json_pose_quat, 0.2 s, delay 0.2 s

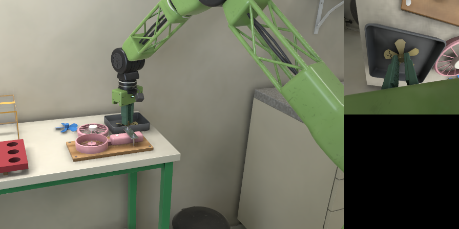R 958 -82 831, 0 0 -100, 0 100 0, 14. Camera 47 851 1369, 57 -75 -35, -78 -62 5
{"arm": {"position": [0.958, -0.082, 0.831], "rotation": [0.000, 0.000, 1.000, 0.000], "gripper": 0.014}}

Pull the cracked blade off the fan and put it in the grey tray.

{"arm": {"gripper": 0.025}}
